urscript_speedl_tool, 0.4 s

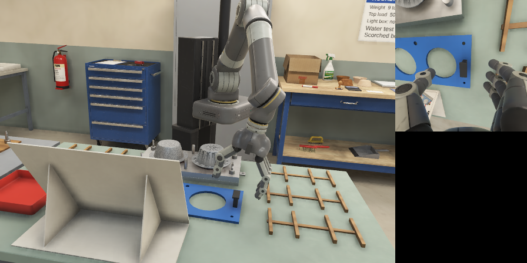R 147 458 896, -19 98 7, 94 20 -28, 118, tips 0 -72 176, 30 70 178, 0 69 178, -30 69 178. Base. Camera 549, 1 32 95, 100 -4 0

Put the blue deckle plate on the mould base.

speedl(in_tool([-0.015, 0.015, 0.019, 0.00, -0.04, -0.17]), a=5)
rq_move(56)
set_thumb([0.000, 0.000, 0.000])
set_index([0.000, 0.000, 0.000])
set_middle([0.000, 0.000, 0.000])
set_ring([0.000, 0.000, 0.000])
set_base([0.000, 0.000, 0.000])
